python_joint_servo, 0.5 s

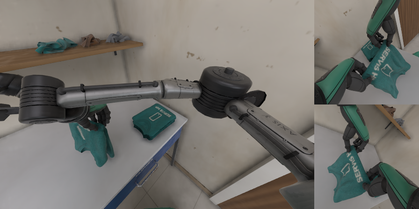R joints 96 -7 -85 97 55 -97 92, 365 200 1069, 1 0 -100, 99 14 1, 3, tips 15 41 123, 20 60 126, 3 58 126, -13 52 122, -27 52 109. L joints 66 87 -55 108 115 -68 -40, 431 323 1067, 0 -1 -100, -53 85 -1, 3, tips 20 -43 122, 23 -62 126, 4 -59 125, -12 -54 121, -27 -56 110. Torso joints 301. Base. Head -3 36. Camera 119 -3 1367, 77 -4 -64, -5 -100 0
right.servo_j([1.680, -0.130, -1.481, 1.691, 0.965, -1.701, 1.613])
right.gripper.move(0.003)
right.move_thumb(0.015, 0.041, 0.123)
right.move_index(0.020, 0.060, 0.126)
right.move_middle(0.003, 0.058, 0.126)
right.move_ring(-0.013, 0.052, 0.122)
right.move_little(-0.027, 0.052, 0.109)
left.servo_j([1.153, 1.512, -0.955, 1.888, 1.999, -1.186, -0.699])
left.gripper.move(0.003)
left.move_thumb(0.020, -0.043, 0.122)
left.move_index(0.023, -0.062, 0.126)
left.move_middle(0.004, -0.059, 0.125)
left.move_ring(-0.012, -0.054, 0.121)
left.move_little(-0.027, -0.056, 0.110)
torso.move(0.301)
base.move(0.000, 0.000, 0.000)
head.move(-0.052, 0.621)

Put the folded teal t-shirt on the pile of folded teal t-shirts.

right.servo_j([1.681, -0.133, -1.481, 1.691, 0.965, -1.703, 1.615])
right.gripper.move(0.000)
right.move_thumb(0.019, 0.066, 0.111)
right.move_index(0.020, 0.039, 0.118)
right.move_middle(0.005, 0.049, 0.121)
right.move_ring(-0.013, 0.051, 0.122)
left.servo_j([1.153, 1.516, -0.955, 1.887, 2.003, -1.185, -0.704])
left.gripper.move(0.000)
left.move_thumb(0.018, -0.066, 0.110)
left.move_index(0.020, -0.042, 0.118)
left.move_middle(0.004, -0.052, 0.122)
left.move_ring(-0.012, -0.053, 0.121)
base.move(0.007, -0.012, -0.249)
